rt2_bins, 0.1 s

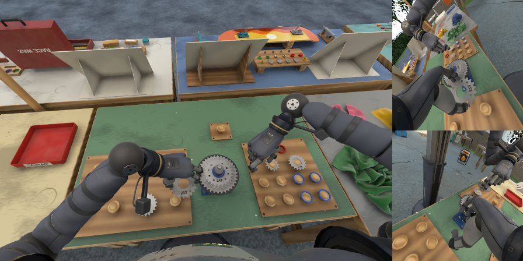R 345 -246 161, -24 -7 -97, -45 89 5, 31, tips 16 16 107, 16 78 108, 6 44 74, -10 40 66, -22 39 59. L 308 21 179, 0 -3 -100, -18 98 -3, 64, tips 15 -9 124, 24 -86 126, 6 -90 125, -10 -43 56, -22 -41 51. Base. Head -5 55. Camera 122 -5 720, 57 -5 -82, -8 -100 0

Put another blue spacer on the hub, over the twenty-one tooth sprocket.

0 127 112 120 127 128 125 173 128 128 128 128 128 128 128 128 128 128 128 128 128 128 128 134 113 133 129 128 127 124 128 128 128 128 128 128 128 128 128 128 128 128 128 128 128 128 128 128 128 128
